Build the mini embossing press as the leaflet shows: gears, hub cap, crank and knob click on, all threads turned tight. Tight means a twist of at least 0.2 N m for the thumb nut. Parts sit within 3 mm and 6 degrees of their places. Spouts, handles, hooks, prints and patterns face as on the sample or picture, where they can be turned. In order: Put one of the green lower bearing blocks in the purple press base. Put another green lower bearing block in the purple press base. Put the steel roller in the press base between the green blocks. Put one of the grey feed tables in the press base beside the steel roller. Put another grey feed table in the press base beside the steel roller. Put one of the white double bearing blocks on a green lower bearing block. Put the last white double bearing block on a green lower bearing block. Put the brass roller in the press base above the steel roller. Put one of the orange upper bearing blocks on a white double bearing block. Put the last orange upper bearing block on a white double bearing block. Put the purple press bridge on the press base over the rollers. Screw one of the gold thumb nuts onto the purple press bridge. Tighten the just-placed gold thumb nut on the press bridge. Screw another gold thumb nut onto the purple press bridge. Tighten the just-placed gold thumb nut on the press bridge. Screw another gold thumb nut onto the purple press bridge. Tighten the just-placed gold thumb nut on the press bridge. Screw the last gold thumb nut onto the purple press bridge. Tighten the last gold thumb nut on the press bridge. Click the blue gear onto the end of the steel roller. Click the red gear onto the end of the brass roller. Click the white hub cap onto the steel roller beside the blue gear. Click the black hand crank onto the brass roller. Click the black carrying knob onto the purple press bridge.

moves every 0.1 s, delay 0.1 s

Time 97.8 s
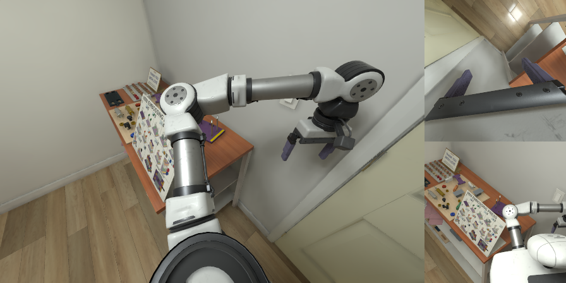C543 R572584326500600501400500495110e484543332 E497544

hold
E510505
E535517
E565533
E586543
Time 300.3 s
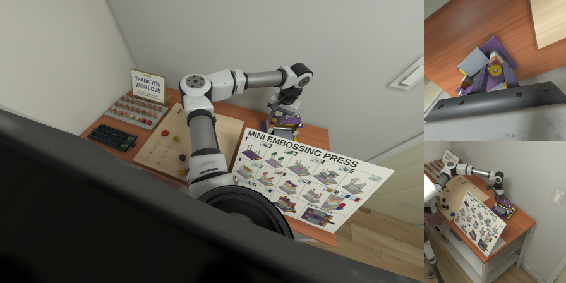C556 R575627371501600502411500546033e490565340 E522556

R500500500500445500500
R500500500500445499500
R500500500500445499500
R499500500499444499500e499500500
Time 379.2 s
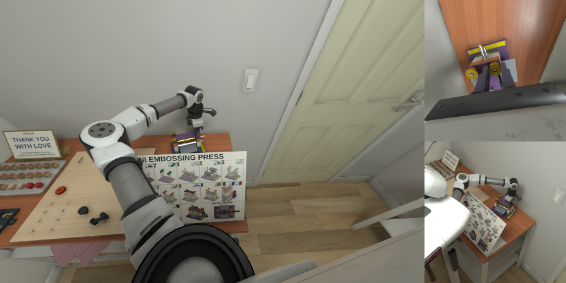C546 R481630394499600502518502402024e437563315 E485546

R502501500499555501500
R502501499499554501500
R502501499499554500500
R501501499499554500500
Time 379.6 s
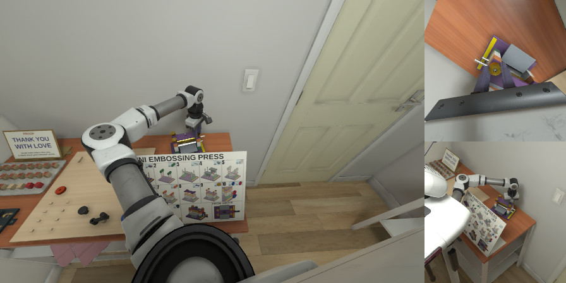C546 R481630394499600502445501417024e437565316 E485546

R501501499499554501500
R501501499499554501500
R501501499499554501500
R501501499499554501500
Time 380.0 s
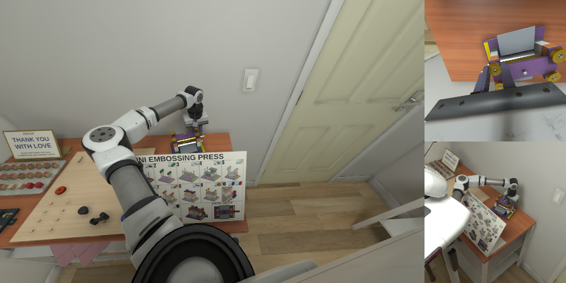C546 R481630394500600502402500478024e436566315 E485546

R501501499499551501500
R501501499499533501500
R501501499499513501500
hold
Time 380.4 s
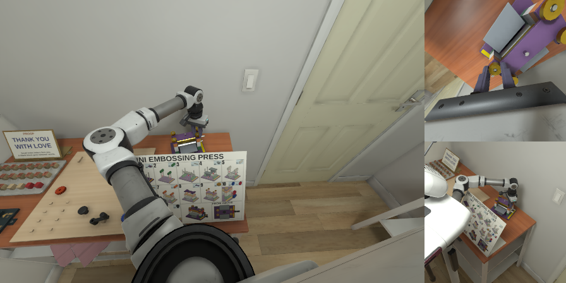C546 R481630394500600502406499535024e436568315 E485546

hold
R500501499499500501510
R500501499499500501509
hold
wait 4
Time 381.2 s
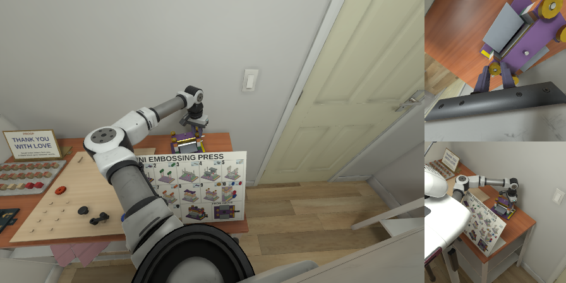C546 R481630394500600502407499536025e436568316 E485546

hold
R500500500500496500500
R500500500500478500500
R500500500501458500500
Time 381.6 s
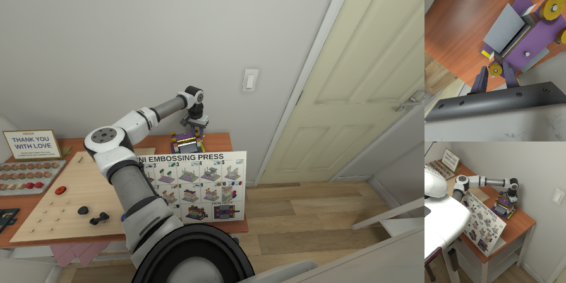C546 R482630394499600501405499531033e436567316 E485546

R500500500501447500500
R500500500500445500500
R500499500500445500500
R500499500501445500500
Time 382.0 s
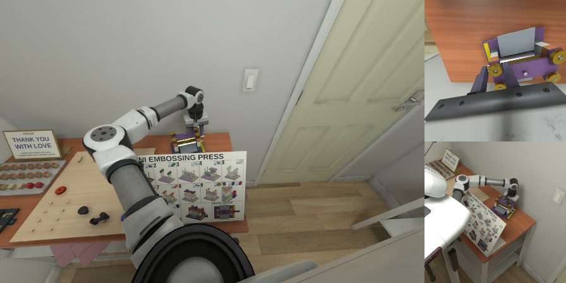C546 R482630394499600501409499460033e436566316 E485546

R500500500501445499500
R500501500501445499500
R500500500500444499500
R500500500500444500500
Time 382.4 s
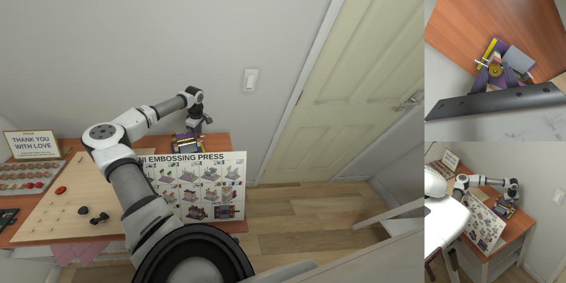C546 R482630393499600501464501407033e437564316 E485546

R500500500501445500500
R500500500501445500500
R500500500501445499500e500499500
R500500500500445499500
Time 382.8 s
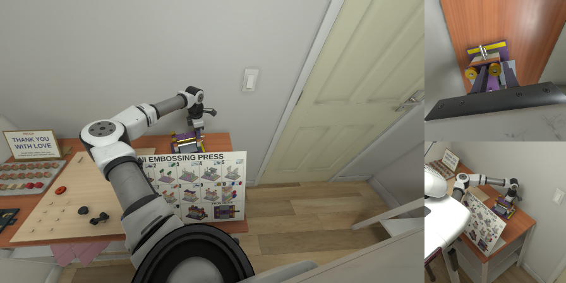C546 R481630393499600501541502409033e437562316 E485546

R500500500500445500500
R500500500500445500500
R500499500501445500500
R500500500501444500500
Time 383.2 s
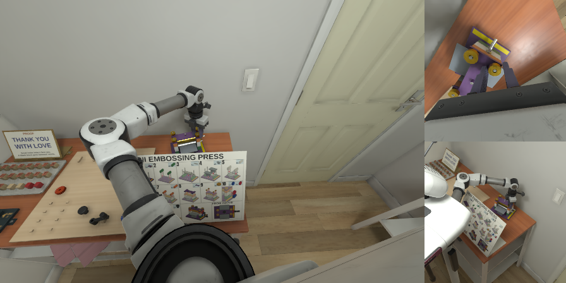C546 R482630393499600501593501464033e437561316 E485546

R500500500501444500500
R500500500501445499500
R500500500501445499500
R500500500500445500500
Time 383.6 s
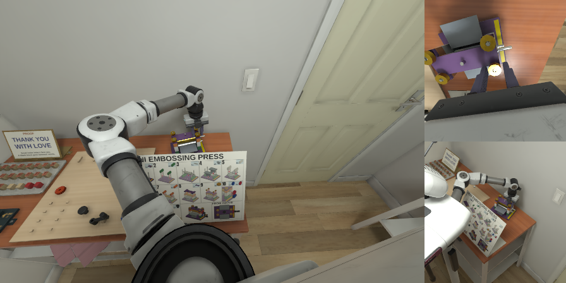C546 R482630393499600502592500540033e438558316 E485546

R500500500500445500500
R500500500501445500500
R500500500501445500500
R500499500500445499500
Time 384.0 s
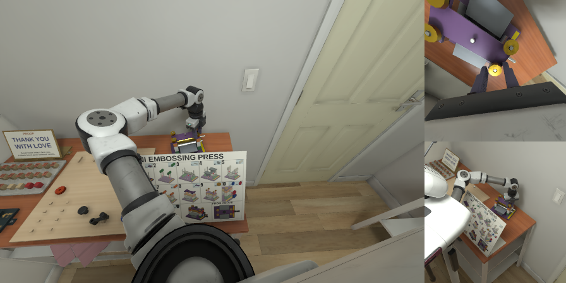C546 R482630393499600502536499593033e439554316 E485546

R500500500500444499500
R500500500501448500500
R500500500500467500500
R500499500500487500500
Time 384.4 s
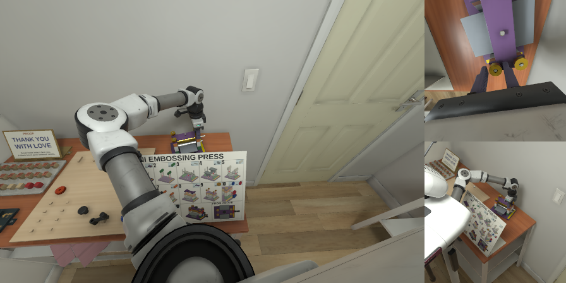C546 R482630393499600502464498593033e441551316 E485546

hold
R500500500500500500467
hold
hold
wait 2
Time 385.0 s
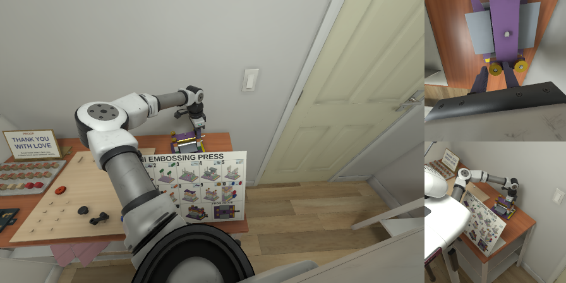C546 R482630393499600501459499591032e441550316 E485546

hold
R500501499500504500500
R500501499500522500500
R500501499500542500500
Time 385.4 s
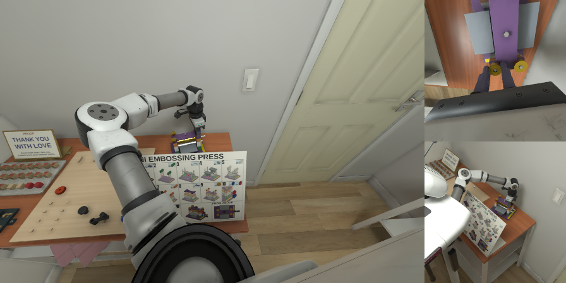C546 R482630394499600501461498592024e441550316 E485546

R500501499499553500500
R500501500499555501500
R500501500500556501500
R500501500499556501500
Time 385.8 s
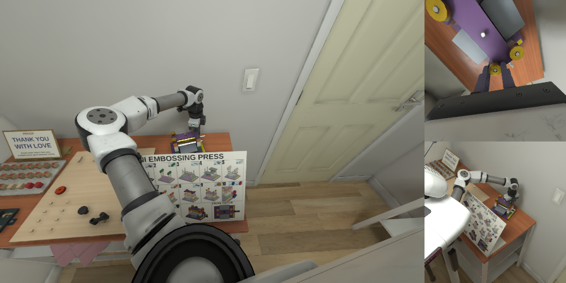C546 R482630394499600501525499597024e440553316 E485546

R500501499499556501500
R500501500499555500500
R500501500499555500500
R500501500499555501500
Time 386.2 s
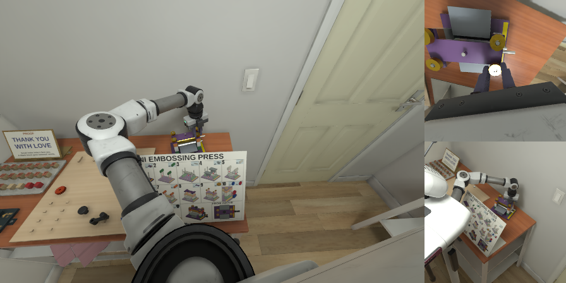C546 R482630394499600502587500550024e438557316 E485546

R501501500499556501500
R501501500499556501500
R501501500499555501500
R501501500499555501500
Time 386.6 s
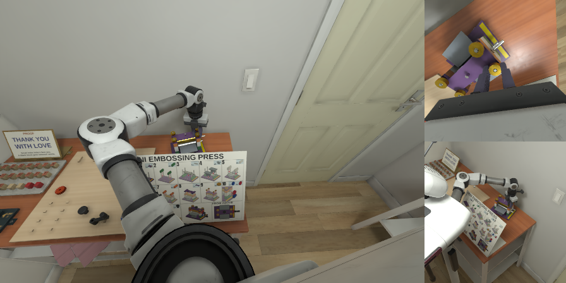C546 R482630394500600502597501474024e437560316 E485546

R501501500500555501500
R501501500500556501500
R501501500500556501500
R501501500499556501500
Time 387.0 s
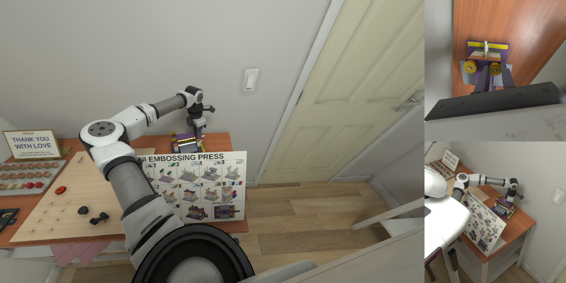C546 R481630394500600501550501414024e437562316 E485546

R501501500499555501500
R501501499499555501500
R501501499499555500500
R501501499499556501500
